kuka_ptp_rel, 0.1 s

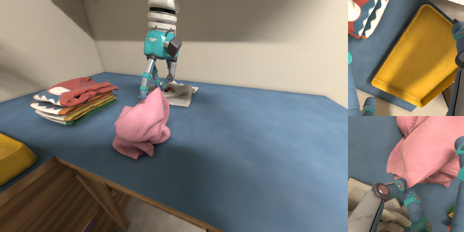R joints 87 16 -71 71 84 -84 6, 487 41 131, 4 11 -99, 42 90 11, 0, tips 0 -7 125, 75 0 122, 0 4 127, -75 0 122. L joints 64 88 -32 109 -73 112 -79, 380 411 318, 0 0 -100, -51 -86 0, 126, tips 0 73 123, 93 0 112, 0 -72 123, -93 0 112. Torso joints 436. Base. Head 0 34. Camera 165 0 246, 83 0 -56, 0 -100 0

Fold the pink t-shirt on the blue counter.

R: PTP_REL {A1 0.34, A2 0.83, A3 0.06, A4 1.28, A5 0.34, A6 -1.07, A7 0.70}
L: PTP_REL {A1 -0.07, A2 0.07, A3 0.02, A4 -0.01, A5 0.01, A6 -0.05, A7 -0.08}
